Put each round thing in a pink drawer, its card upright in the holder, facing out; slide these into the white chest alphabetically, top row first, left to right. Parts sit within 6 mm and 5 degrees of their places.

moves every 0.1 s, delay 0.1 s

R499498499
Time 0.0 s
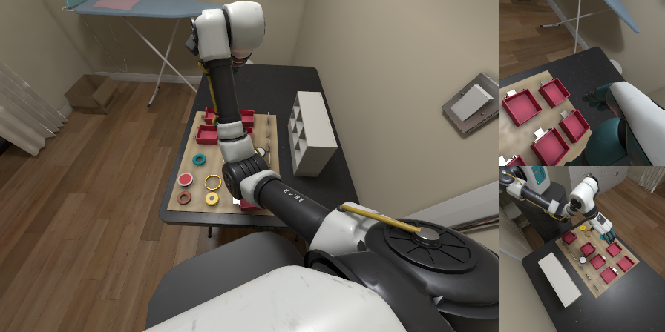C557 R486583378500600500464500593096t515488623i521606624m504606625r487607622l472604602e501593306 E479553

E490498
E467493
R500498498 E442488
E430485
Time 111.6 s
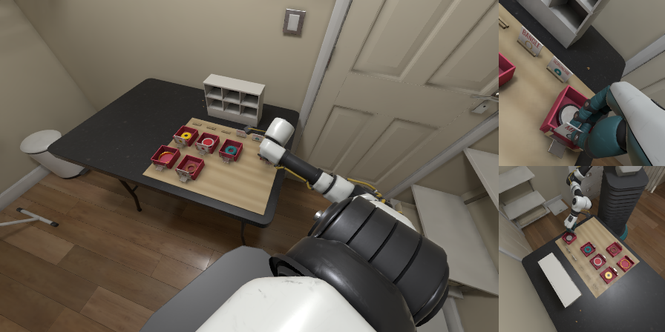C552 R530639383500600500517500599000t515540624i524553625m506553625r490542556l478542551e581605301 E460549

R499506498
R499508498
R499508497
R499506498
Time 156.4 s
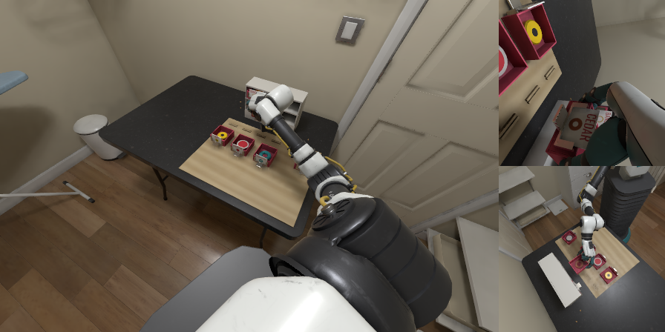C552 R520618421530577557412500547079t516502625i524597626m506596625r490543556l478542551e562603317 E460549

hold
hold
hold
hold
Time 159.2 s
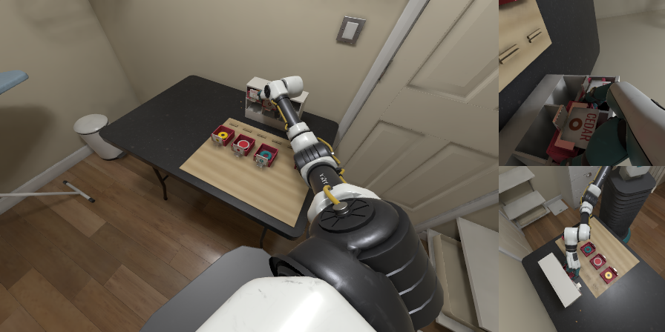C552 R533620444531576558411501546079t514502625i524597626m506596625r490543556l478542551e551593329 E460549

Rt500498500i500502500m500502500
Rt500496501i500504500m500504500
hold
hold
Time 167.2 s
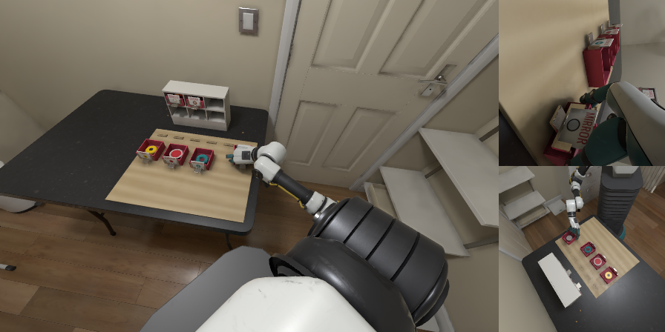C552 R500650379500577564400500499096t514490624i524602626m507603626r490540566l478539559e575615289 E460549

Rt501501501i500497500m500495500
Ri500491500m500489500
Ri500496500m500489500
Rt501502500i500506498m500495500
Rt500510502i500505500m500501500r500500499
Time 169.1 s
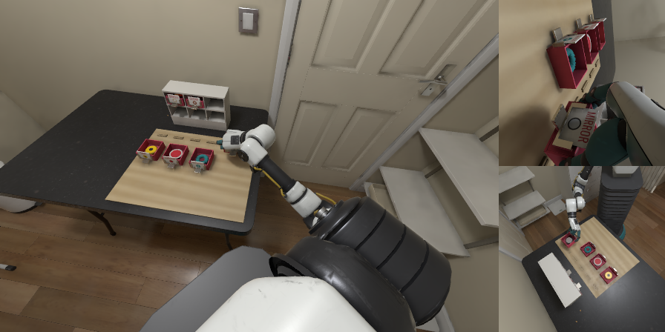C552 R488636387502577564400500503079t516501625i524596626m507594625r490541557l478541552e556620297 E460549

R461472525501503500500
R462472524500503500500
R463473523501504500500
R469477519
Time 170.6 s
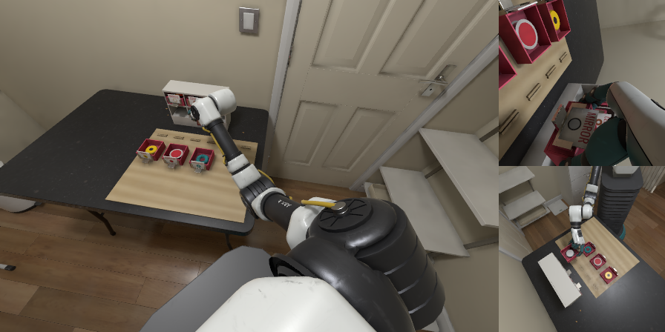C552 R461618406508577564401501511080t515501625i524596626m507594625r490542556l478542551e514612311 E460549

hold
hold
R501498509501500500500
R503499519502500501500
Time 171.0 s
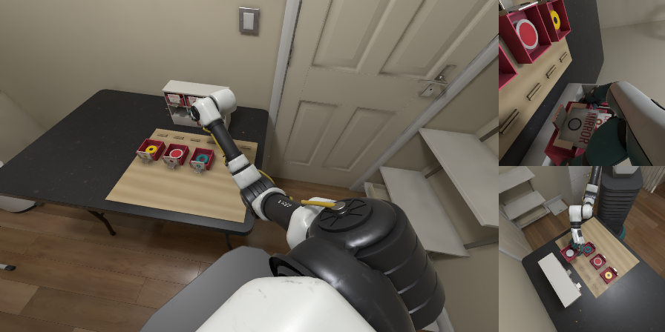C552 R461618406508577564401501511079t514501625i524596626m507594625r489543556l478542551e514612311 E460549

R504499524
R504499524
R503498524501500500500
R503498524
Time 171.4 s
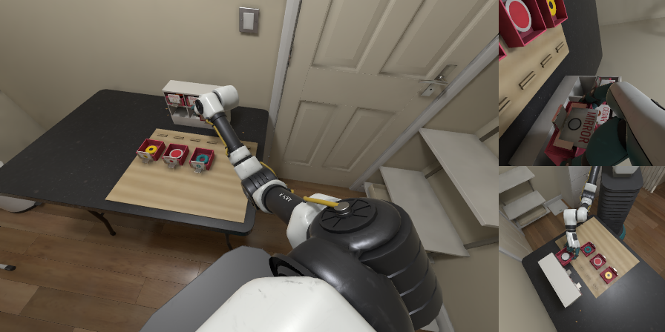C552 R463619416507576565401500511079t514501625i524596626m507595625r489543556l478542551e514607317 E460549

R504498524
R504498525
R503499519501500500500
R502499512
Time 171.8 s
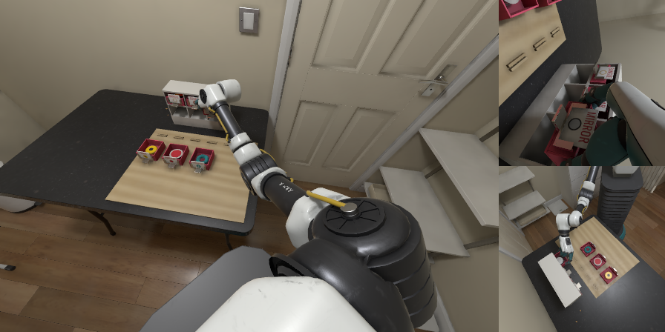C552 R465619427507576565401500511079t514501625i524596626m507594625r489543556l478542551e512599323 E460549

R501498504t500517501
hold
hold
hold
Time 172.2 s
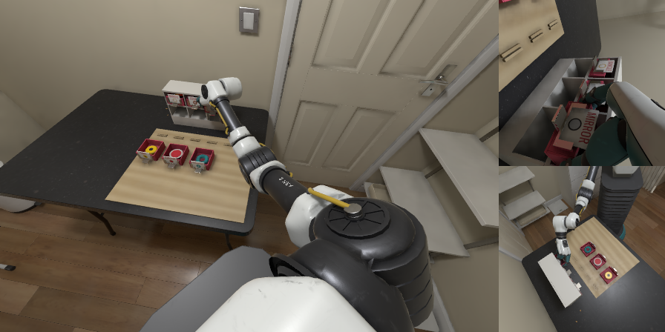C552 R465619431507575565401500511080t514501625i524596626m507594625r489543556l478542551e512596325 E460549

R500498499t500513501i500496501m500491500
Rt500504500i500499500m500497500
R500498499t500499500i500501500m500501500
Rt500497500i500503500m500503500
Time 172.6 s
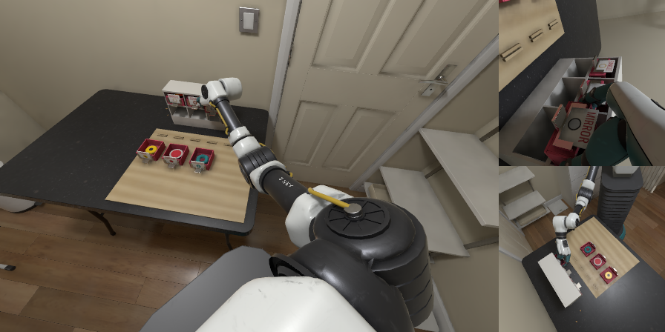C552 R465620431507575565401500511080t515500625i524596626m507595625r489543556l478542551e512596325 E460549

R500498498t499497500i500502500m500504500
Ri500502500
Rt500499500
hold
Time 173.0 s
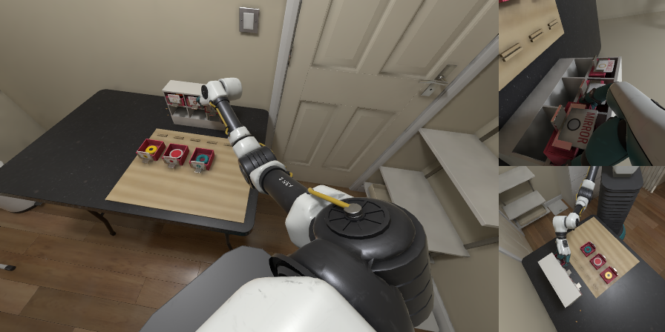C552 R465620431507575566401500511088t514496625i524600626m507599625r489543556l478542551e512596326 E460549

hold
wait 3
R499498487
R497498476i499500500
R496497472t500498500m500503500r500499502l500499502
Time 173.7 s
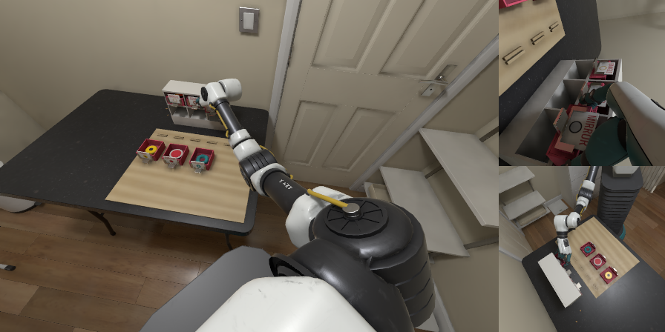C552 R465620428507575565401500511089t514496625i524600626m507599625r489543556l478542551e512598324 E460549

R499496475t500497500r500499504l500499503
R510498484r501497505l501498505
R522499494t501498500i500501500r500499506l501499503
R529498502m499500500r500500504
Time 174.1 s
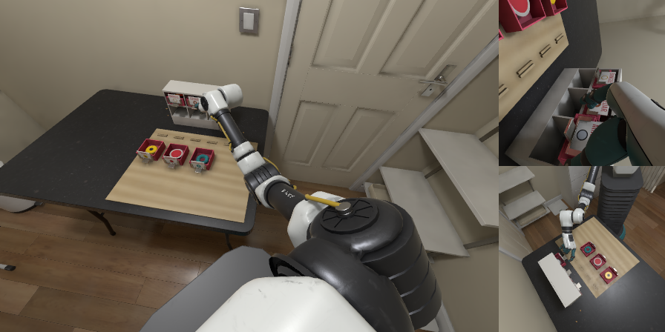C552 R467619420507575566401500511093t514493625i523600626m507602625r490541560l478540555e516606319 E460549

R529498507r500500504l501499503
R519498514r500500502
R508498519r500500502
R502497517l500500502
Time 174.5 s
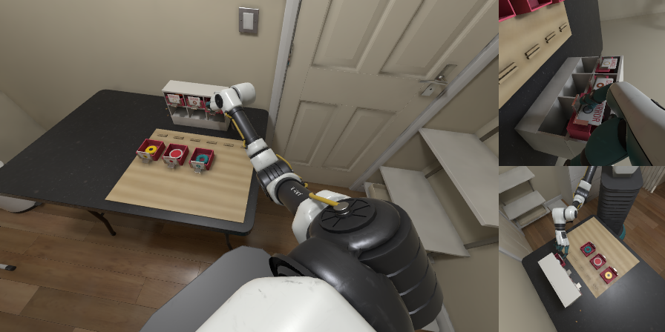C552 R477620425507575566401500511094t515492624i523600626m506602625r490540565l479539558e525605321 E460549

R501498510r500500501
R501498504
hold
hold
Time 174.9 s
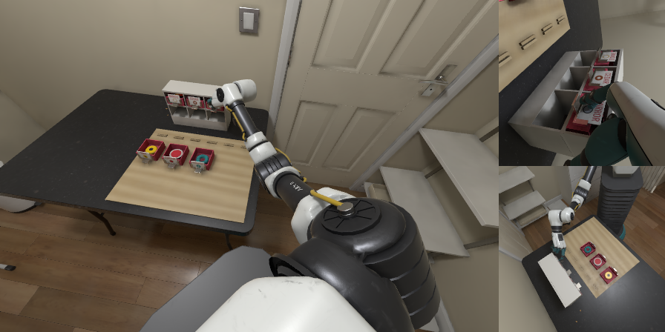C552 R478620429507575565401500511094t515492624i523600626m506602625r490540566l479539560e524601324 E460549

R498498487
R498500474501501500500t500498500i500503499m500502500
R502507462504505499500
R508515455506509498500
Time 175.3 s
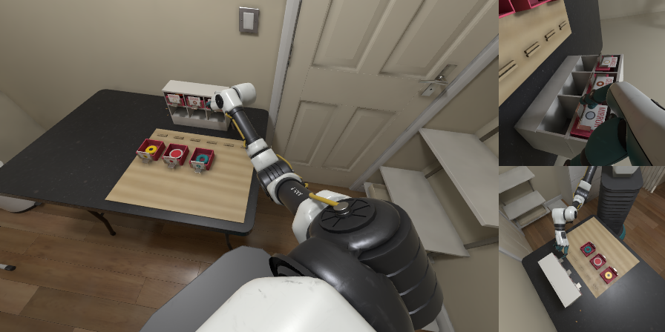C552 R478620422509574566401500513096t515491624i523600626m506603625r490540566l479539560e526605321 E460549

R513521454508513497500
R516523456510515497500
R517524457510515497500
R517523459510514496500
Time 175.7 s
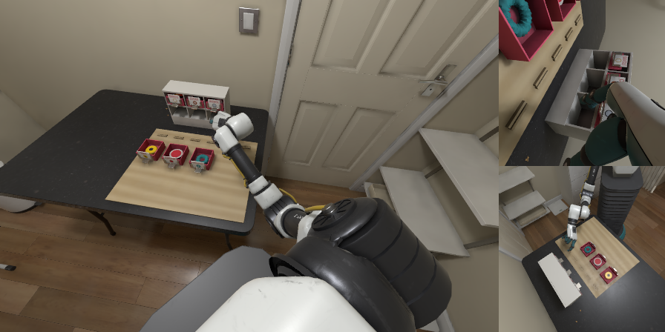C552 R484630403524565572405500532096t515490624i523601626m506604625r490540566l479539560e531622301 E460549

R514519466508512497500
R510514475506509498500
R505506487504505498500
hold
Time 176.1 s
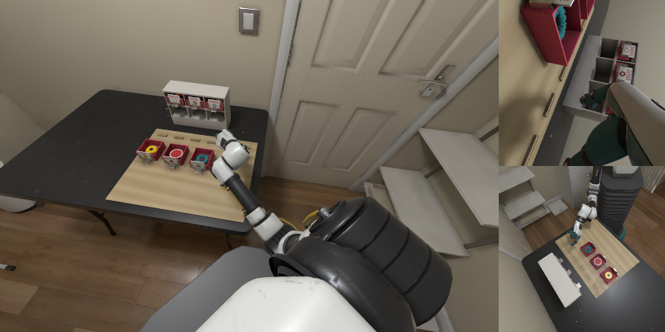C552 R490637391538556574411500546096t515490624i523601626m506604625r490540566l479539560e532630282 E460549

R499499499
hold
hold
R500498499
B501501504
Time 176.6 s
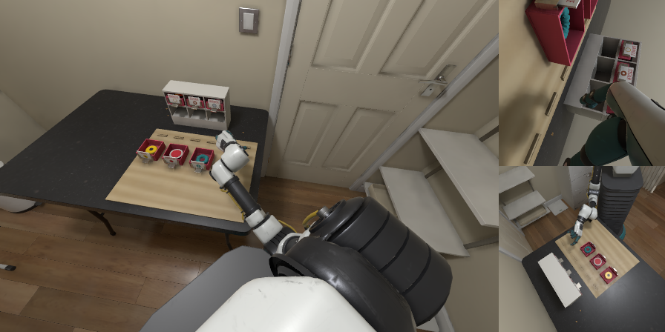C552 R490637390539555574411500547096t515490624i523601626m506604625r490540566l479539560e532630280 E460549

B503503516
B506505533
B509507548
B511510559
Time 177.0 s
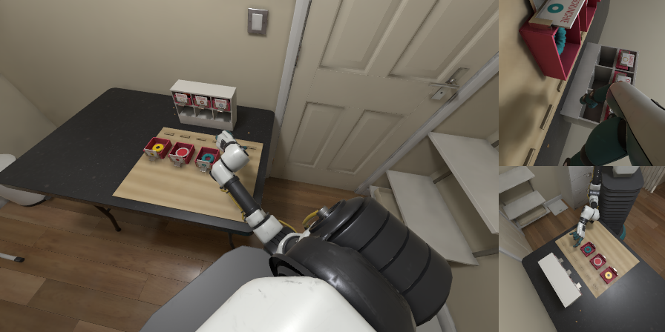C552 R490637390539555574411500546096t515490624i523601626m506604625r490540566l479539560e531630280 E460549

B512511564
B512510563
B511509558
B509508548
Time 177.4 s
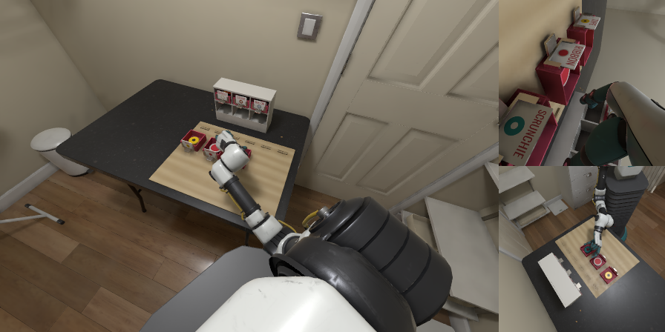C552 R490637390539555574412500547096t515490624i523601626m506604625r490540566l479539560e532630280 E460549

B507506534
B504503517
hold
hold
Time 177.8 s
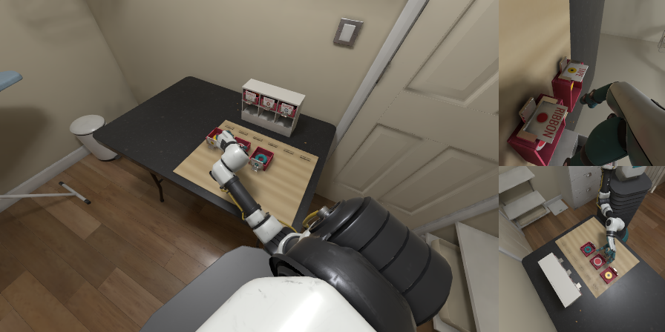C552 R490637390539555574412500547096t515490624i523601626m506604625r490540566l479539560e533630280 E460549

hold
hold
hold
R500507499
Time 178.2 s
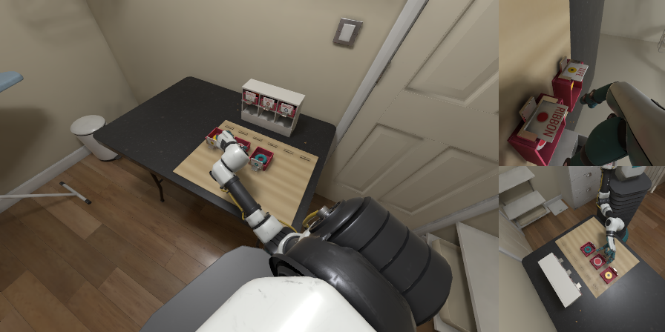C552 R490637390539555574411500547096t515490624i523601626m506604625r490540566l479539560e532630280 E460549

R502516499
R502521499500501500500
R501522498
R500519498
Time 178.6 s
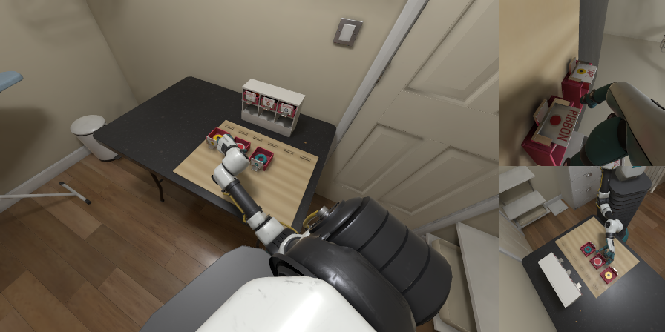C552 R490644390539555573412500547096t515490624i523601626m506604625r490540566l479539560e533630279 E460549

R500513499
R500506499
hold
hold
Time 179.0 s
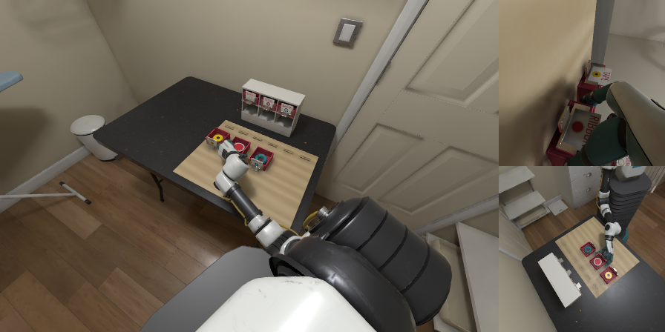C552 R491650390539556573412500547096t515490624i523601626m506604625r490540566l479539560e533630278 E460549

Rt500507501i501498500m500494500
Rt500513501i501491500m500488500
hold
Rt500498501i500505499m500501500
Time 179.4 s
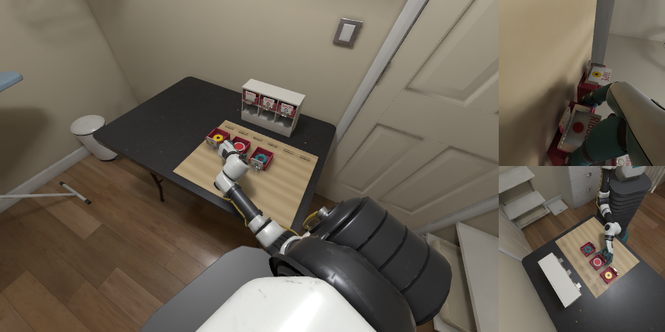C552 R491650390539556573412500547085t515496624i524596627m506596625r490540566l479539560e533630278 E460549

Rt500502501i500506500m500501500r500500499l500500499
Rt500512500i499497501m500494500r500500497l501500497
Rt500522501i499488502m500488500
Rt500497498i500501499m500497500r500500501l500500501
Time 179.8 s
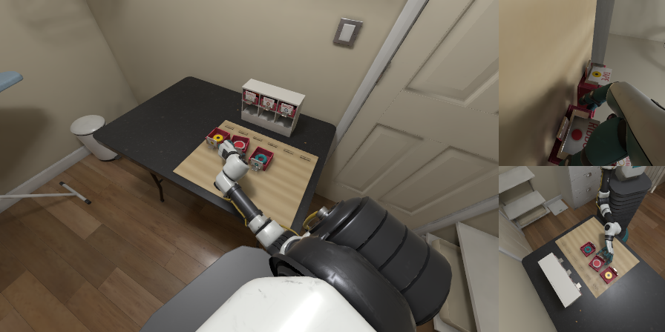C552 R491650390539556573412500547075t515504626i524595627m506593626r490540564l479539558e533630278 E460549

Rt500484498i500496498m500503500
Rt500481498
Rt500497499i500501499m500498499
Rt500514500i500505500m500492499r500500499l501500499
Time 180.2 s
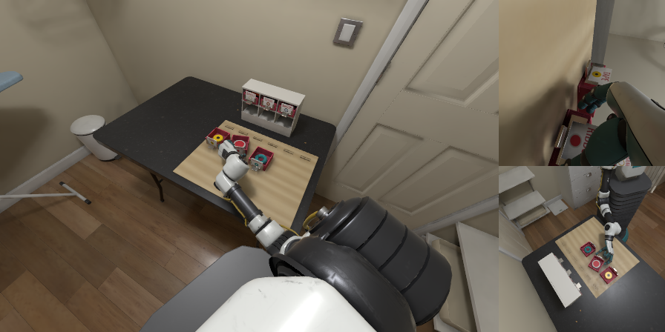C552 R491650390539556573412500547081t515495625i523589626m506593626r490540566l478539559e533630278 E460549

Rt500505500i500498500m500496500r500500501l501500500
Ri500496500m500499500r500499500
Rt500507500i500490500m500495500r500500498l500500499
Rt501518500i500489500m500491499r500500497l500500497
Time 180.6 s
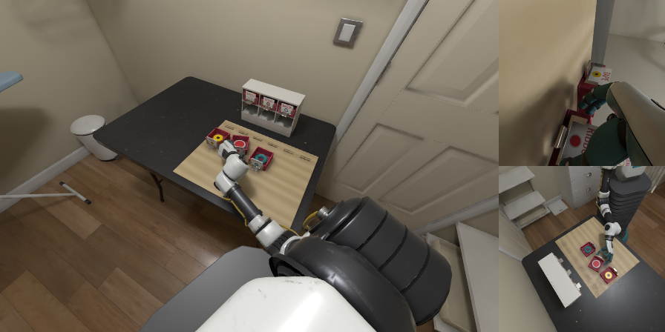C552 R491650390539556573412500547072t515502625i523590626m506588625r490540566l479539559e533630278 E460549

Rt500499499i500500499m500501500r500500501l500500501
Rt500496499r500500502
R499498500i500506500l500500502
R499498501
